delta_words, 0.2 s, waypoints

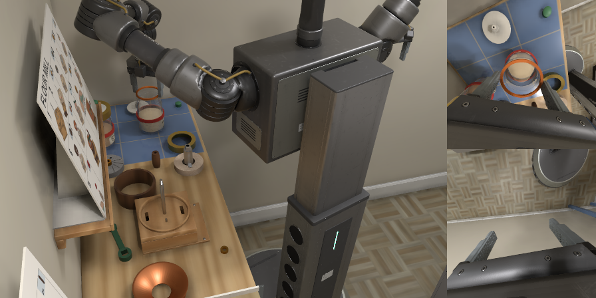R 588 795 1483, 0 100 0, -93 0 -37, 110. L -258 858 1372, 0 100 0, 95 0 -31, 84. Base. Camera 1013, 0 63 78, 100 0 0

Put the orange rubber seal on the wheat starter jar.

R right 0 L down 7 near 1 tipaway 0 close 7 B500500500
